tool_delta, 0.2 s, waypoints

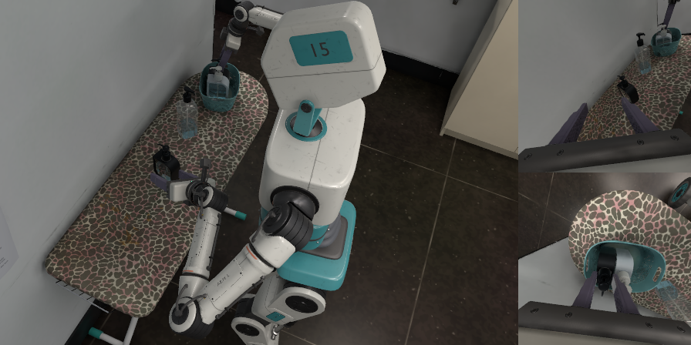R -9 1370 1610, -27 96 2, -4 1 -100, 36. L -142 1273 977, -53 52 67, 85 30 44, 80. Base. Camera 2207, 8 78 62, 100 -10 0

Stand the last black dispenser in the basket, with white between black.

R500502465500500500500 L500500500 B500500500
